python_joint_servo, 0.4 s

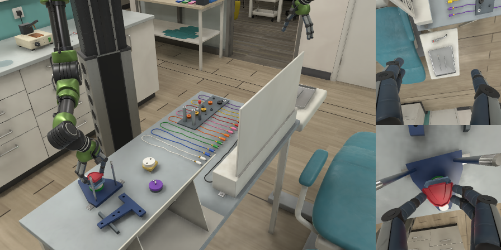R joints 21 15 70 34 -108 59, 504 -323 75, -1 0 -100, 24 -97 0, 47, tips 0 -32 145, 12 34 146, -12 30 146. L joints 50 81 3 -29 -112 -48, 472 758 394, -1 0 -100, -99 -10 1, 126, tips 0 75 145, 12 -74 147, -12 -74 147. Torso joints 826. Base. Camera 1492 -518 909, -71 44 -55, 55 83 -3
right.servo_j([0.374, 0.263, 1.223, 0.586, -1.881, 1.029])
right.gripper.move(0.047)
right.move_thumb(0.000, -0.032, 0.145)
right.move_index(0.012, 0.034, 0.146)
right.move_middle(-0.012, 0.030, 0.146)
left.servo_j([0.869, 1.409, 0.050, -0.503, -1.960, -0.840])
left.gripper.move(0.126)
left.move_thumb(0.000, 0.075, 0.145)
left.move_index(0.012, -0.074, 0.147)
left.move_middle(-0.012, -0.074, 0.147)
torso.move(0.826)
base.move(0.000, 0.000, 0.000)

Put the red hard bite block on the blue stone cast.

right.servo_j([0.374, 0.267, 1.208, 0.583, -1.872, 1.023])
right.gripper.move(0.033)
right.move_thumb(0.000, -0.031, 0.145)
right.move_index(0.012, 0.033, 0.146)
left.servo_j([0.869, 1.409, 0.051, -0.503, -1.961, -0.840])
